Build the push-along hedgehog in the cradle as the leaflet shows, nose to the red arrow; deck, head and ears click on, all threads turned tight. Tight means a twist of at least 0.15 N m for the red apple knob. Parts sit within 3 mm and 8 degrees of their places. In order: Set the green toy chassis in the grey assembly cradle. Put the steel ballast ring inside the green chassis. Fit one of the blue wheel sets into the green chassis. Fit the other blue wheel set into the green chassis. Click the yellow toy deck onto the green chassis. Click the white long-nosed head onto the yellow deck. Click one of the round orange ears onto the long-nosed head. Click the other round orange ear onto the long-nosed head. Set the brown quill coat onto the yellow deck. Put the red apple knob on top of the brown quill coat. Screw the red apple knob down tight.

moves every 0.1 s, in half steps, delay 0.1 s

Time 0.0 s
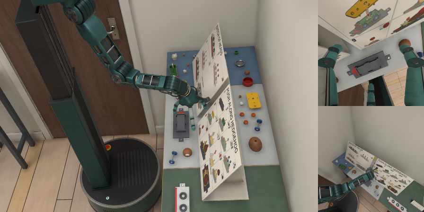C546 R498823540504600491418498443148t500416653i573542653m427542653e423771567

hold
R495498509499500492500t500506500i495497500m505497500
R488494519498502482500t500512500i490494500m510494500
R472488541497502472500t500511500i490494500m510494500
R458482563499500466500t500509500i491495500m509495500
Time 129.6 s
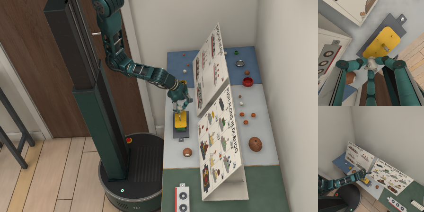C546 R484829559500600501401500485023t500481652i518510651m482511652e414775596

R502500501504490501500m519491490
R502500501504490501500m519491490
R502500501506490500500m519491490
R502500501506490500500m519491490
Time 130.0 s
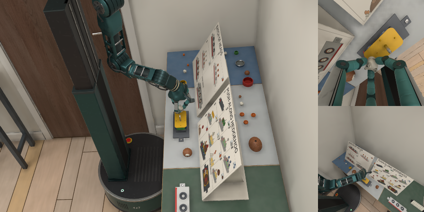C546 R485829560499600504403500477023t500481652i518510651m482511652e416776595

R502500500504490501500m519491490
R500500500502494501500m519491490
Rm519491490
Rm519491490
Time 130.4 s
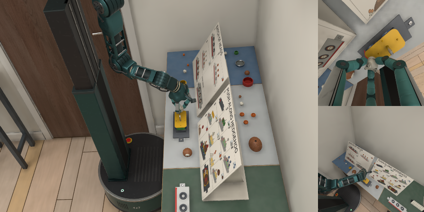C546 R485829560499600507404500472023t500481652i518510651m482511652e418776593

Rm519491490
Rm519491490
Rm519491490
Rm519491490
Rm519491490
Rm519491490
Rm519491490
Rm519491490
R500506500500498500500m519491490
R500512500m519491490
R500514500m519491490
R500512500m519491490
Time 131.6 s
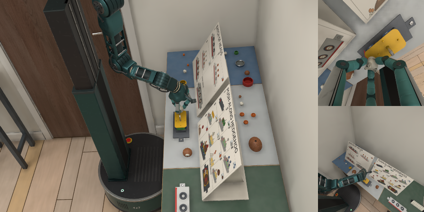C546 R485830560498600507404500471023t500481652i518510651m482511652e418776593

R500508500m519491490
R500508500m519491490
Rm519491490
Rm519491490
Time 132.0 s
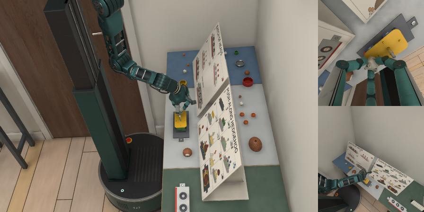C546 R485832560498600507404500471023t500481652i518510651m482511652e418776593

Rm519491490
Rm519491490
Rm519491490
Rm519491490
Rm519491490
Rm519491490
Rm519491490
Rm519491489
R500502502m519491489
R500506502m519491490
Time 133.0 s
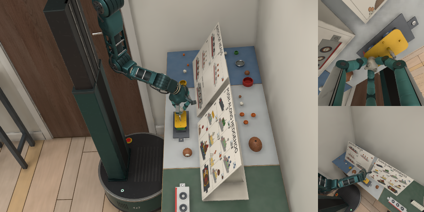C546 R485832560498600507404500471023t500481652i518510651m482510651e418776593

R500508500m519492490
R500512500i483491492m519492490
R500512500m519492490
R502514500m518492491
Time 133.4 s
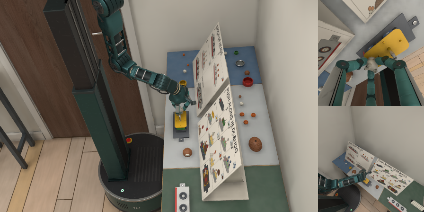C546 R485833560498600507404500471022t500482651i517510651m483510651e418776593

R502514500m518492491
Rm518492491
R500512502i485492493m518492491
Rm518492491
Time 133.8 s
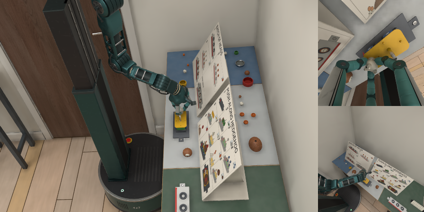C546 R485834560499600506404501471021t500482651i516509650m483510651e418776593

Rm518492491
Rm518492491
R502506501m518492491
R502502501m517492491
R502496501m517492491
R500494502m518492491
R500494502m518492491
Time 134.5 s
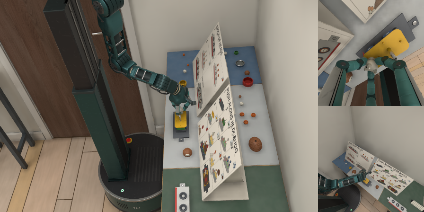C546 R485833560498600506404500471021t500482651i517510650m483510651e418776593

Rm517492491
Rm517492491
Rm517492491
Rm517492491
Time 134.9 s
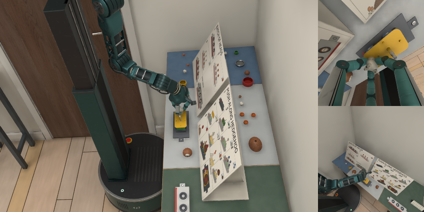C546 R485833560498600506404500471021t500482651i517510651m483510651e418776593

Rm517492491
Rm517492491
Rm517492491
Rm517492491
Rm517492491
Rt500510495i489493495m513494493
R502502501t500503499i496498499m505498498
Rt500499500i501500500m499500500
R500500502t500499500
R500496502t500498500i501501500m499501500
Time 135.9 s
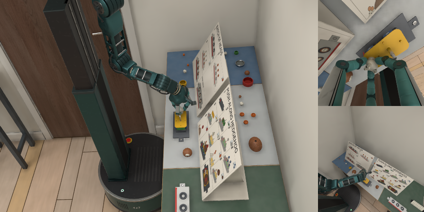C546 R485833560498600506404500471024t500480652i518510651m482511652e418776593

R500494502t500498500i502501500m499501500
R500494500t500493500i505503500m495503500
R500496500t500492500i508505501m493504500
R500498500t500493500i509505501
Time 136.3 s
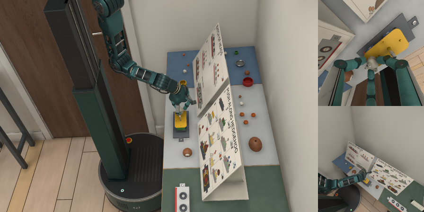C546 R485832560498600507404500471033t500475652i522512651m479512652e418776593

Ri508505501
Ri506504501m499501501
hold
hold
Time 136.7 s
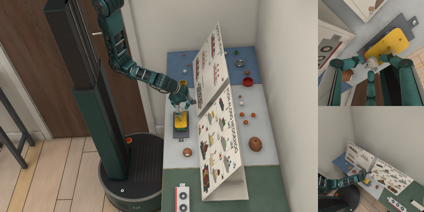C546 R485832560498600507404500472046t500470652i530517652m474515652e418776593

R500480500
R502458500500498500500i501500501
R504446499500494498500
R510446498499490494500i498499500
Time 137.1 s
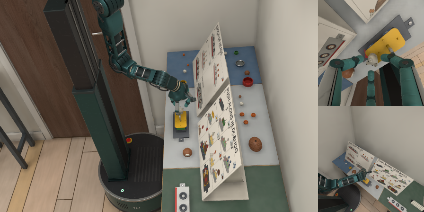C546 R485827560499600506404501471047t500470652i531518653m474515653e418776593

R532458494492478484500i495497500
R553470491482468469500i495497499
R563482497476462461500
R559486506473460457500
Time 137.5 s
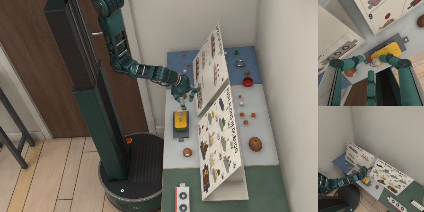C546 R493819558513599499412511454044t500470652i527516653m474515653e420776592

R541490523468456456500
R524490537464450455500
R513492550463444458500
R512492555460438465500
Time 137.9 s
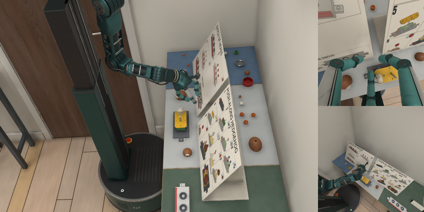C546 R502816564545588487438520424043t500470652i526515652m474515653e413775596

R513496559461434477500
R514496564460430487500
R513498567460428496500
R508498566461428502500
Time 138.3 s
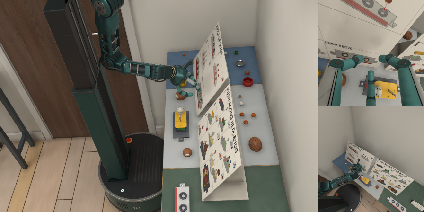C546 R505815577564576490483501402043t500470652i526515652m474515653e408774598

R504500567462428503500
R503500567461428502500
R500502566461430500500
R500504564461430500500
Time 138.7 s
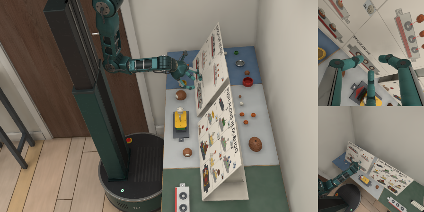C546 R506815591566576501533473409043t500470652i526515652m474515653e410775593

R495506563458430498500
R493506562460430496500
R488506561459430494500
R488506559459428494500
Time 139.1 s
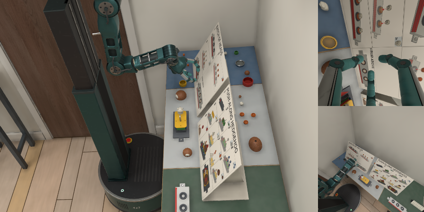C546 R504816604564576512568450447043t500470652i526515652m474515653e414776589

R486506557461430491500
R483508556460430489500
R481510554460430487500
R482510552461430485500
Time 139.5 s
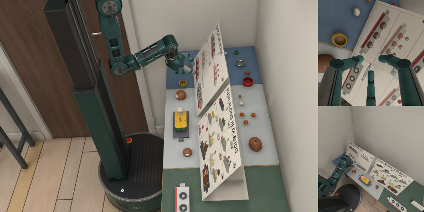C546 R501818616561576521577437503043t500470652i526515652m474515653e417776587

R479510549461432483500
R479510547461432483500
R476512545460430481500
R476514545462430481500
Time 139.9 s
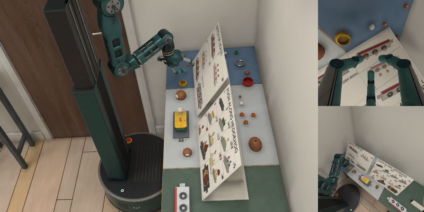C546 R497820626558576529555437555043t500470652i526515652m474515653e417776586

R478514545464432478500
R483514546464432478500
R492516551462432481500
R502516557460432487500
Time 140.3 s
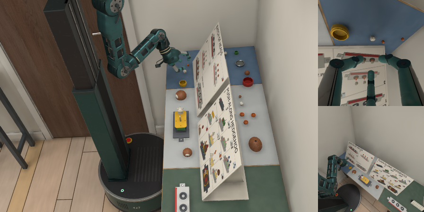C546 R493823636553577536509452587043t500470652i526515652m474515653e418776583

R507516560456432497500
R509514560453434503500
R509512551455442509500
R506508542460450512500
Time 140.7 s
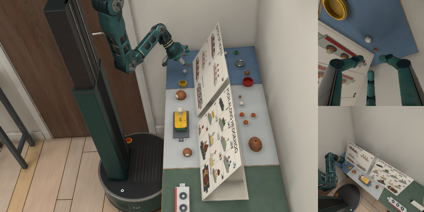C546 R494826648537587532465481592043t500470652i526515652m474515653e425776591

R505506528469458510500
R501504514479468505500
R501502504490482502500
hold
